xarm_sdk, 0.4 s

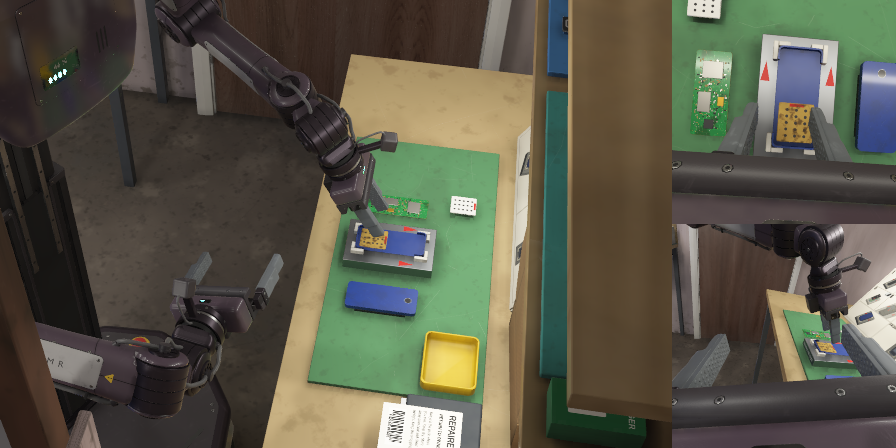R 382 25 175, -28 96 -7, 90 29 32, 110. L 449 304 77, 42 21 -88, 45 -89 0, 49. Base. Camera 1054 -736 1369, -37 56 -74, 82 58 3
right.set_servo_cartesian([381.9, 25.3, 175.4, 102.4, -71.1, -175.3])
right.set_gripper_position(850)
left.set_servo_cartesian([448.9, 303.8, 77.1, -179.8, -28.4, 26.5])
left.set_gripper_position(379)
base.move(0.0, 0.0, 0.0)

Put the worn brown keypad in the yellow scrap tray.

right.set_servo_cartesian([381.6, 25.8, 175.6, 102.8, -71.1, -175.7])
left.set_servo_cartesian([451.2, 287.9, 71.4, -180.0, -28.4, 26.5])
base.move(0.0, 0.1, 0.0)
